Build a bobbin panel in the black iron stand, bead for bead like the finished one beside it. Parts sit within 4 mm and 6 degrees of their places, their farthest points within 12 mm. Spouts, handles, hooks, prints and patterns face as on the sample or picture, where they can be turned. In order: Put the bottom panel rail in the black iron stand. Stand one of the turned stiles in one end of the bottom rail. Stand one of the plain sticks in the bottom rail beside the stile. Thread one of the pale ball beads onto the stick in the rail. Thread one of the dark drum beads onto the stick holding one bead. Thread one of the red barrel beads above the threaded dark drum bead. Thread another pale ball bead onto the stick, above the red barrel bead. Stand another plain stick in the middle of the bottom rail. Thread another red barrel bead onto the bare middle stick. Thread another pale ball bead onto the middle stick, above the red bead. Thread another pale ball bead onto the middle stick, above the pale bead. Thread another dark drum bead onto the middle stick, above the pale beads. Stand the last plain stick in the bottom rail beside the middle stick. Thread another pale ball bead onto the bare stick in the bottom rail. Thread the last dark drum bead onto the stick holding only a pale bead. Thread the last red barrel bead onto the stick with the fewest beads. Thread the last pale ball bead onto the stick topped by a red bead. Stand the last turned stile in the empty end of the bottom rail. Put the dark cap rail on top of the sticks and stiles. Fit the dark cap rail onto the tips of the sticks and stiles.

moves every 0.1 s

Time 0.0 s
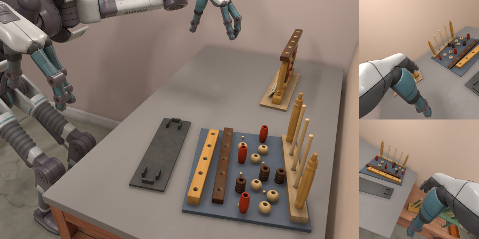C535 R431574385500600501589500454119t521486652i530630654m506630655e316585368 L527588507501600500411501546119t522514652i530370654m506370654e492586622

hold
B504498500
B515492500
B530485500
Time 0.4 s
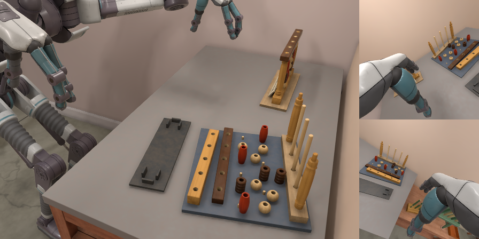C535 R432573383501600500589499454119t521486652i530630654m506630655e318585366 L528587505501600499411501546119t522514652i530370654m506370654e493586620

B543479500
B550476500
B551475500
B545478500
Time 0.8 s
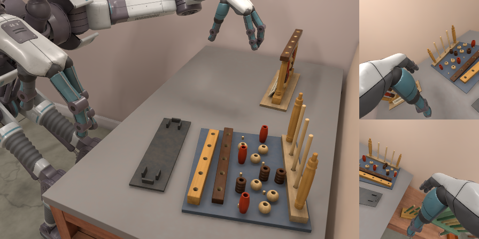C535 R447575363500600501589501454119t521486652i530630654m506630655e330585349 L543589485500600500411500546119t522514652i530370654m506370654e506586603

B534483500
B519491500
hold
hold
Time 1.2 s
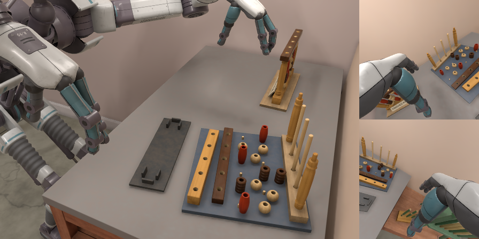C535 R452575356500600501589501454119t521486652i530630654m506630655e337585340 L548589478500600501411500546119t522514652i530370654m506370654e513586594

hold
hold
hold
hold
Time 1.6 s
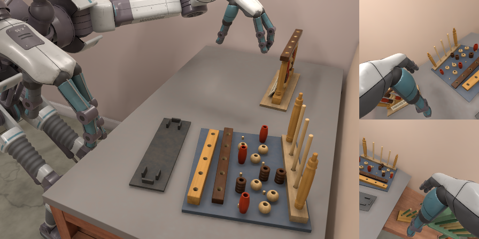C535 R451575357500600501589500454119t521486652i530630654m506630655e336585341 L547588480501600500411501546119t522514652i530370654m506370654e512586594

hold
hold
hold
hold
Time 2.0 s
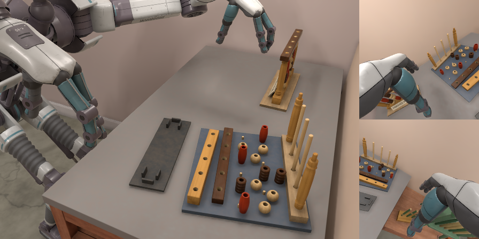C535 R451574357500600501589500454119t521486652i530630654m506630655e336585341 L547588480501600500411501546119t522514652i530370654m506370654e512586594

hold
R500495500e504501500 L500495500e502506494
R499486501e509499499 L499486501e503509488
R499478501e512495500 L499478500e503507484
